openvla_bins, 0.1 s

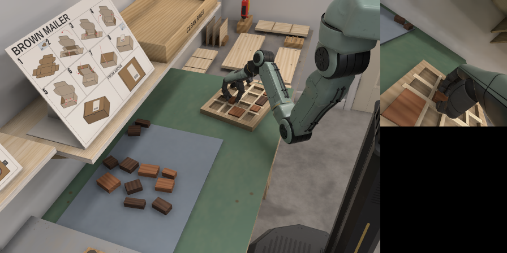R 198 -134 1725, 3 77 64, -83 -34 45, 22, tips 19 35 148, 30 76 150, 8 76 150, -14 51 68. Base. Camera 1050, -3 -77 -64

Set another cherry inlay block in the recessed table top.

128 128 128 128 128 128 50 128 128 128 128 130 128 128 130 128 128 128 128 128 128 128
